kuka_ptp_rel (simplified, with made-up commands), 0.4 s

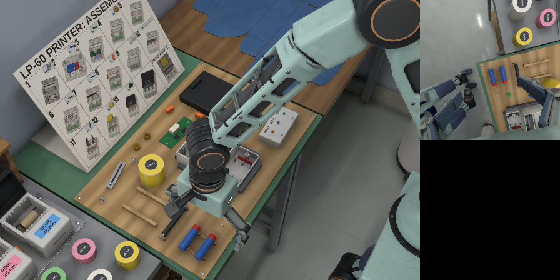R joints -6 27 24 119 -18 37 -48, 403 186 114, 0 1 -100, 100 0 0, 137. Torso joints 400. Base. Camera 120 628 1093, 32 -52 -79, -85 -53 0

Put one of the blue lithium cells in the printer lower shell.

PTP_REL {A1 0.16, A2 2.11, A3 -1.27, A4 -0.29, A5 -1.14, A6 -1.78, A7 -0.09}
GRIP(85.6)
